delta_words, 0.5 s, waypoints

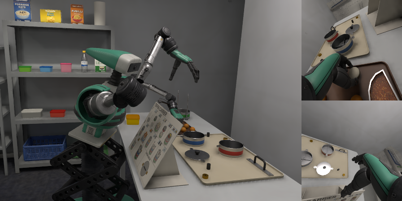R 157 143 1155, 0 100 0, 98 0 -20, 96, tips 15 -12 123, 21 106 124, 4 106 125, -13 107 122, -28 104 102. L 167 531 1568, -14 98 -10, -55 0 84, 22, tips 15 -21 125, 15 -72 126, 6 -44 74, -10 -40 66, -21 -39 59. Base. Camera 1312, 1 21 98, 100 -3 0

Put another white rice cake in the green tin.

R right 0 L up 14 away 1 close 18t500492498i500508498m500500495r500500495l500499495
